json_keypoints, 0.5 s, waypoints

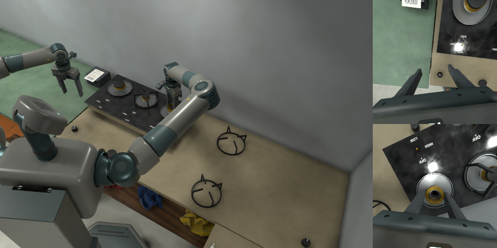R 672 -349 991, 0 0 -100, 82 57 0, 60. L 660 199 1054, 0 0 -100, -18 -98 0, 87. Base. Camera -449 -463 2116, 66 2 -75, 7 -100 4
{"right": {"points": [672.3, -348.6, 1110.7, 639.3, -371.8, 990.9, 704.5, -326.2, 990.5]}, "left": {"points": [660.2, 198.9, 1173.6, 650.9, 146.0, 1053.6, 669.8, 251.7, 1053.6]}, "base": [0.0, 0.0, 0.000]}

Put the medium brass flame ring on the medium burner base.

{"right": {"points": [672.2, -349.1, 1103.4, 643.5, -369.1, 983.4, 701.0, -328.9, 983.5]}, "left": {"points": [660.0, 198.8, 1173.7, 650.7, 146.0, 1053.7, 669.6, 251.7, 1053.7]}, "base": [0.0, 0.1, 0.000]}
